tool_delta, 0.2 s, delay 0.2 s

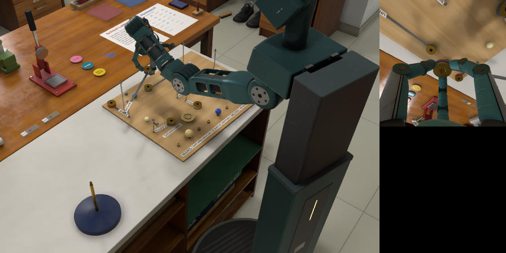R -151 1010 1403, -5 100 5, -55 1 -84, 30, tips 0 -24 151, 20 11 151, -20 12 151. Base. Camera 1167, 1 69 73, 100 -2 0

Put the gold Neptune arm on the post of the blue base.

R488598479497500471485t500514494i483490491m516491492 B500500500
